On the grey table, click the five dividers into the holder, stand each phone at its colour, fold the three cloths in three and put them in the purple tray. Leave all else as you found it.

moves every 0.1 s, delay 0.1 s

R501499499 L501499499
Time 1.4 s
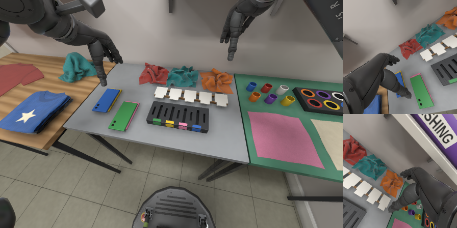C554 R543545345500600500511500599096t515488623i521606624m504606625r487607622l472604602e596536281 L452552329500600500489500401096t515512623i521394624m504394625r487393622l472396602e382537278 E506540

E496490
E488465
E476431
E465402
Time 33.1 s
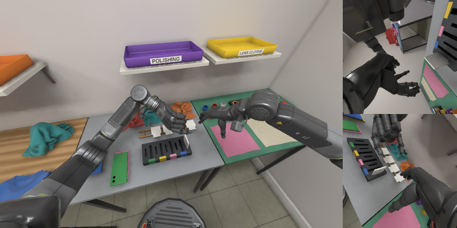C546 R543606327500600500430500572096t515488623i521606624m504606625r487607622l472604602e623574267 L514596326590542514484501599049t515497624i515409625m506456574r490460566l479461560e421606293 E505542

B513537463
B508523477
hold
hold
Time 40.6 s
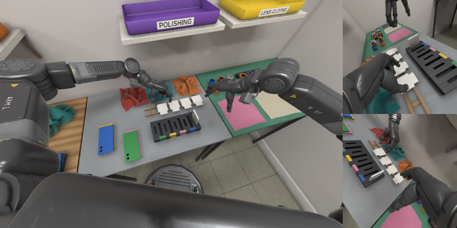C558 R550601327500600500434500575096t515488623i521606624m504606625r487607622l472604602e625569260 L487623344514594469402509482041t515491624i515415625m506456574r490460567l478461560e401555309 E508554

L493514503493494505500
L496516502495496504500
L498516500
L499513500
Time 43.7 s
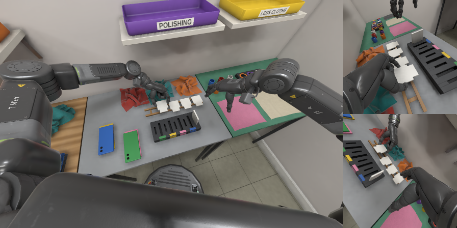C558 R550602327500600500434500575096t515488623i521606624m504606625r487607622l472604602e625570260 L486627345512593465403504477034t515487624i514420625m506456563r490459557l479459552e403556310 E508554

L505489492511509493500r499499499l500499499e491498495
L506491491512510493500
L506490491512510493500
L506491491512510493500
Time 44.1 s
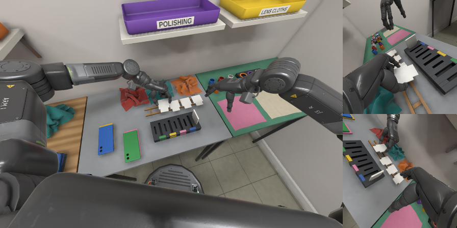C558 R550601326500600500434500575096t515488623i521606624m504606625r487607622l472604602e625569260 L488622342517596479402516492034t515487624i514420625m506455563r490458556l478458551e399555308 E508554

L506491491512510493500
L506491491512510493500
L506491491512510493500
L506491491512509493500
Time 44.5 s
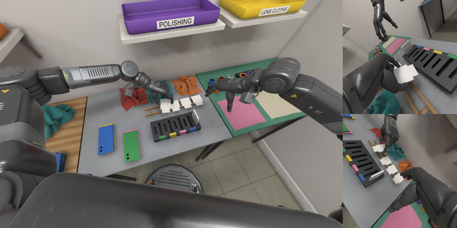C558 R550601327500600500434500575096t515488623i521606624m504606625r487607622l472604602e625569260 L492618339526596495404527513034t515487624i514420625m506455563r490458556l478458551e395558305 E508554

L506491491512509493500
L506491491512510493500e496503496
L505492492512510493500
L505492492512510493500
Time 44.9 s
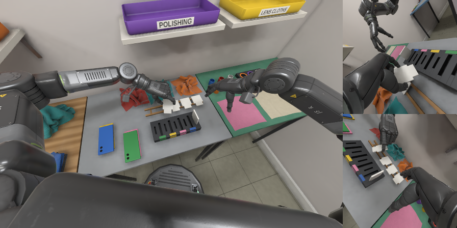C558 R550601327500600500434500575096t515488623i521606624m504606625r487607622l472604602e625570260 L494615336535593506410532529034t515487624i514420625m506455563r490458556l478458551e393559304 E508554

L505493491512510494500
L506492491512510494500t500477496r500499500
L506493491512510493500
L507495491512510493500
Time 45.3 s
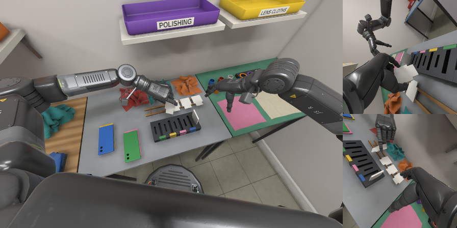C558 R550601327500600500434500575096t515488623i521606624m504606625r487607622l472604602e625569260 L497612333546587517419533548034t515487624i514420625m506455563r490458556l478458551e392562302 E508554

L508497490512510493500
L509499489512510493500
L509501489512510493500
L509501489512510493500e502509499
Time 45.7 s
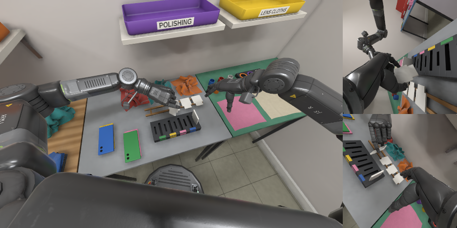C558 R550601327500600500434500575096t515488623i521606624m504606625r487607622l472604602e625569260 L502611329559577525432530567034t514487624i514420625m506455563r490457556l478458551e392569300 E508554

L509501489512510493500
L509501489512509493500
L509501489512510493500
L509501489512510494500
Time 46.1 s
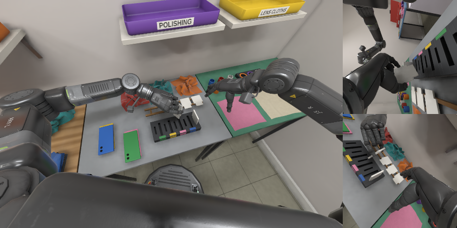C558 R550601327500600500434500575096t515488623i521606624m504606625r487607622l472604602e625570260 L506612325569567528444524579034t514487624i514420625m506455563r490457556l478458551e392572300 E508554

L509501489512510494500
L509501490512510493500
L509501490512510493500
L509502490512509493500e505508501
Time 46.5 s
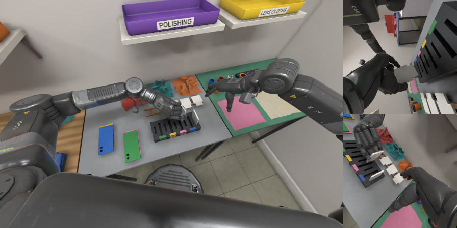C558 R550601327500600500434500575096t515488623i521606624m504606625r487607622l472604602e625570260 L510612321579554528459514590034t514487624i514420625m506455563r490457556l478458551e394577299 E508554

L508503490511509494500
L506505492509507495500
L504509495506505497500
L502511497503503498500
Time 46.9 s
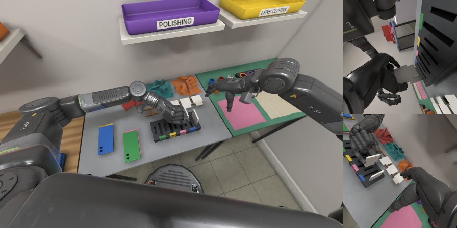C558 R550601327500600500434500575096t515488623i521606624m504606625r487607622l472604602e625569260 L513614318587543525471503596034t514487624i514420625m506455563r490457556l478458551e396581299 E508554

L501509498502501499500
L500505498
L500501499
hold
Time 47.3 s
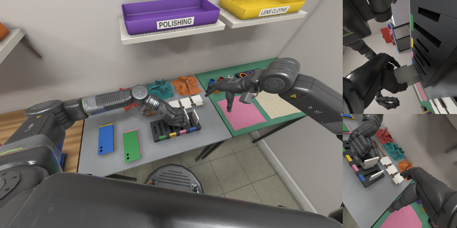C558 R550601327500600500434500575096t515488623i521606624m504606625r487607622l472604602e625569260 L514617317588541525472501596034t514487624i514420625m506455563r490457556l478458551e397584299 E508554

hold
L500501499501501501500
L500503499502501502500
L500503499
L500502499
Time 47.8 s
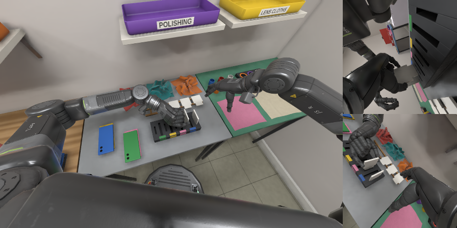C558 R550601327500600500434500575096t515488623i521606624m504606625r487607622l472604602e625569260 L514618317587542525473499596034t514487624i514420625m506455563r490457556l478458551e398584299 E508554

L499502499
L499503499
L499503500
L500503499t502477496
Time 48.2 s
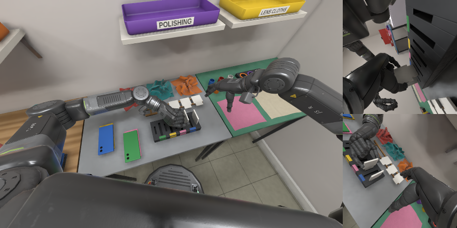C558 R550601327500600500434500575096t515488623i521606624m504606625r487607622l472604602e625569260 L514619317587543525473499596034t514487624i514420625m506455563r490457556l478458551e398584299 E508554

L500504499
L500505499
L500505499
L499504499
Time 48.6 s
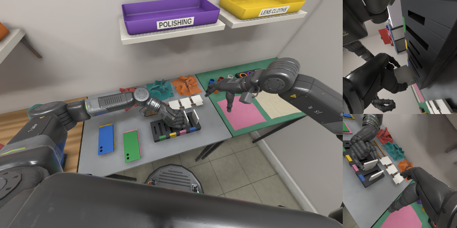C558 R550601327500600500434500575096t515488623i521606624m504606625r487607622l472604602e625569260 L514622317587543525473499596034t514487624i514420625m506455563r490457556l478458551e399586298 E508554

L499504499
L499503500
hold
L500500499
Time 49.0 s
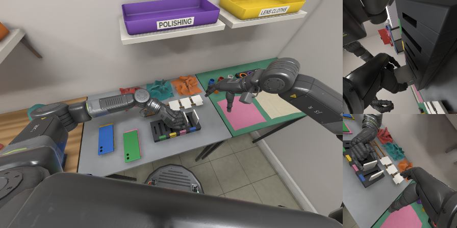C558 R550601327500600500434500575096t515488623i521606624m504606625r487607622l472604602e625569260 L514624317587543525473499596034t515487624i514420625m506455563r490457556l478458551e399587298 E508554

hold
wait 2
Lt501488499i502512499
Lt500499500i500501500
Lt500501500i500499500
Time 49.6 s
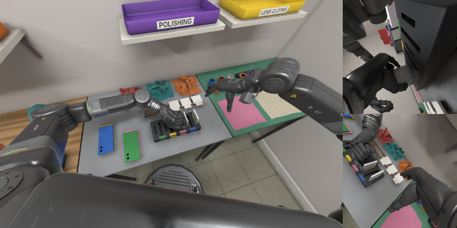C558 R550601327500600500434500575096t515488623i521606624m504606625r487607622l472604602e625569260 L514624317587543525473499596036t515488624i515419625m506455563r490457556l478458551e399587298 E508554

Lt500502500i500499500
Lt500502500i500498500
Lt500502500i500498500
Lt500507500i500492500m500501504r500500503l500501503
Lm500501506r500501504
Lm500500506r500502507l501502506
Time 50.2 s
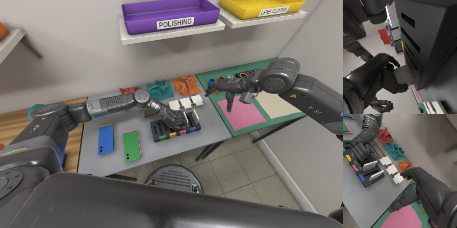C558 R550601327500600500434500575096t515488623i521606624m504606625r487607622l472604602e625569260 L514624317587543525473499596042t514492624i514415625m506455564r490457557l478459551e399587298 E508554

Lm500500506
Lm500500505r500499503l500500503
Lm500501504r500500502l500500502
Lr500500502l500500502
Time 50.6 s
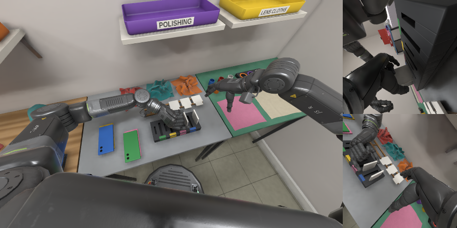C558 R550601327500600500434500575096t515488623i521606624m504606625r487607622l472604602e625569260 L514624317587543525473499596049t515497624i514410625m506456572r490459563l479460557e399587298 E508554

Lm500500501l501501502
Lr500501501
Lr500501501
hold
L498496499t501495500i501505500
L494491498
L490486497e490489498
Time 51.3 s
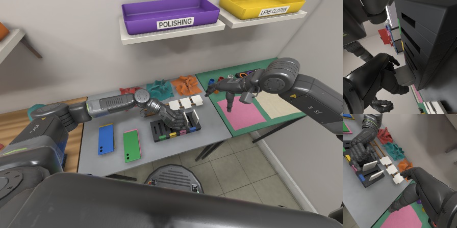C558 R550601327500600500434500575096t515488623i521606624m504606625r487607622l472604602e625569260 L514623317587543525473499596045t515495624i515412625m506456574r490460566l479461560e398586298 E508554

L488482496499499500500t500494500i500505500e487486497
L489482498497497502500t500499500i500501500
L491486501494495503500
L495490505492493504500
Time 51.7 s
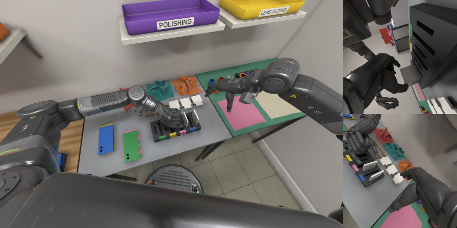C558 R550601327500600500434500575096t515488623i521606624m504606625r487607622l472604602e625569260 L509617317585545526470501595039t515490624i515416625m506456574r490460566l479461560e393580297 E508554

L499494507489492506500
L500496509488491507500
L500496510488490507500
L501496510488489506500
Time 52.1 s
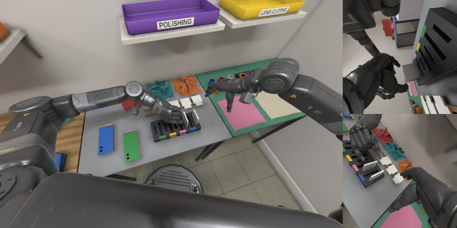C558 R550601327500600500434500575096t515488623i521606624m504606625r487607622l472604602e625569260 L508615320577557528458513590040t515491624i515416625m506456574r490460566l479461560e394577299 E508554

L501497509488489506500
L500497509488490507500e503486508
L500496509488490507500e504485509
L501496510488490506500e505487508
